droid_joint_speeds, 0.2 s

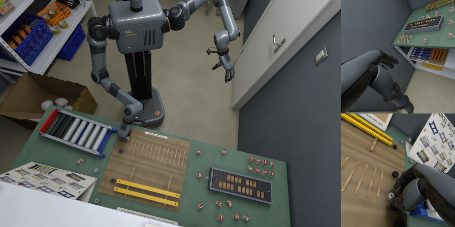R joints 14 18 -32 92 -14 -89 83, 564 -214 64, 0 0 -100, 66 -75 0, 20, tips 17 29 123, 25 65 124, 6 66 125, -13 40 66. L joints 90 138 -98 128 -101 51 -140, 399 442 324, 0 0 -100, -90 -43 0, 96, tips 17 13 122, 29 -106 123, 6 -107 125, -18 -107 121. Torso joints 798. Base. Camera 951 -139 1178, -39 20 -90, 29 95 9

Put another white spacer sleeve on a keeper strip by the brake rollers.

[-0.01, -0.01, -0.02, -0.07, -0.01, 0.07, 0.03, 0.79, 0.000, 0.000, 0.000, 0.000, 0.000, 0.000, 0.000, 0.000, 0.000, 0.000, 0.000, 0.000, 0.00, 0.00, 0.00, 0.00, 0.00, 0.00, 0.00, 0.00, 0.000, 0.000, 0.000, 0.000, 0.000, 0.000, 0.000, 0.000, 0.000, 0.000, 0.000, 0.000, 0.000, 0.000, 0.000, 0.00]
